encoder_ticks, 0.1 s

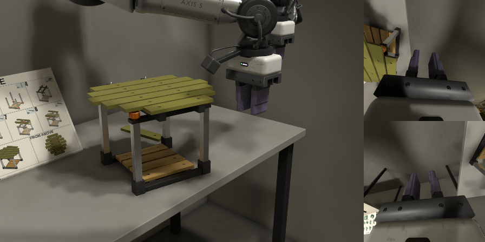R joints 58 8 -86 69 60 -78 -45, 532 11 1061, 1 0 -100, -95 -30 -1, 24. L joints 2 30 -30 126 29 -110 -29, 321 202 1090, 0 0 -100, 96 29 0, 24. Torso joints 652. Base. Camera 1194 -427 1317, -86 37 -35, 40 92 -1
2709,2142,1072,2832,2732,1158,1539,24,2074,2390,1704,3485,2374,801,1713,24,652,0,0,2048

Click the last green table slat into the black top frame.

2709,2142,1072,2832,2732,1159,1539,24,2075,2390,1703,3485,2373,800,1713,24,652,3,-9,2087
